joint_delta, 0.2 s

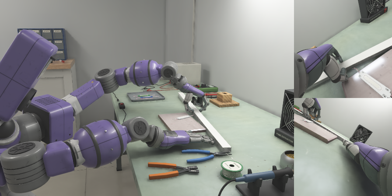R joints 144 -17 -87 53 -113 37 -141, 660 345 713, 19 40 -90, 63 65 42, 26, tips 55 104 74, 26 141 101, 4 150 106, -18 144 97. L joints 39 114 8 67 102 -58 25, 585 631 774, 13 -5 -99, -78 -62 -7, 12, tips 17 -28 107, 17 -65 109, 7 -45 62, -10 -43 56. Torso joints 21. Camera 964 -345 1111, -53 81 -25, 84 55 -1

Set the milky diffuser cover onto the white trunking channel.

R500500500500500500500499t500500500i500502497m500500500r500500500 L502496500501500501501488t500490495i502511494m500500500r500500500
